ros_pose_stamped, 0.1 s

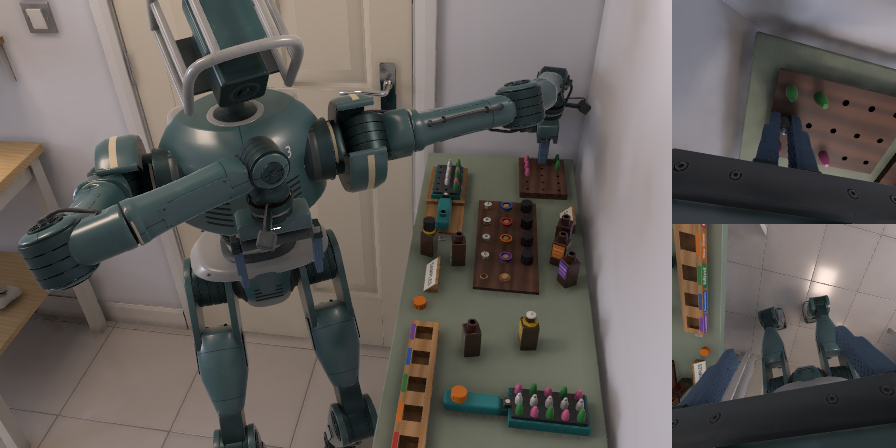R 288 20 242, 0 0 -100, 0 -100 0, 110. L -168 734 32, -1 1 -100, 91 -42 -1, 10. Base. Camera 1098 -28 952, -78 14 -61, 23 97 -7
right_pose: {position: {x: 0.2876, y: 0.0197, z: 0.2419}, orientation: {x: -1.000, y: 0.000, z: 0.000, w: 0.000}}
right_gripper: {position: 0.1100}
left_pose: {position: {x: -0.1683, y: 0.7337, z: 0.0323}, orientation: {x: -0.842, y: -0.539, z: 0.002, w: 0.007}}
left_gripper: {position: 0.0102}
base: {forward: 0.0000, left: 0.0000, turn_left: 0.000}

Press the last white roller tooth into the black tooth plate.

right_pose: {position: {x: 0.2876, y: 0.0196, z: 0.2419}, orientation: {x: -1.000, y: 0.000, z: 0.000, w: 0.000}}
left_pose: {position: {x: -0.1683, y: 0.7338, z: 0.0443}, orientation: {x: -0.842, y: -0.539, z: 0.002, w: 0.008}}
left_gripper: {position: 0.0061}
base: {forward: 0.0000, left: -0.0002, turn_left: 0.000}
